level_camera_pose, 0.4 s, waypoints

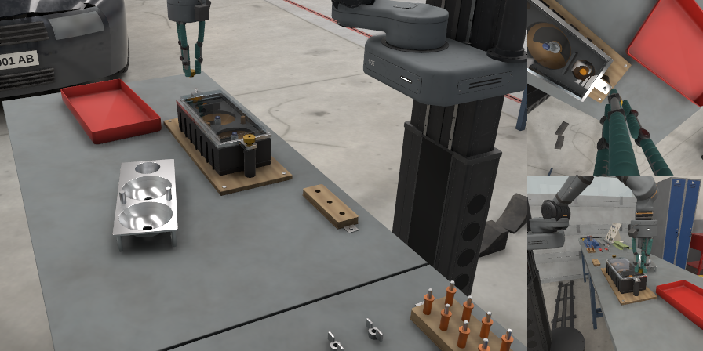R -201 513 1540, -1 100 -1, -96 -1 -26, 25. Base. Camera 667, 0 48 88, 100 0 0
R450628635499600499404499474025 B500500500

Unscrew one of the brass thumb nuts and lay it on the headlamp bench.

R440637646499600500417500556016
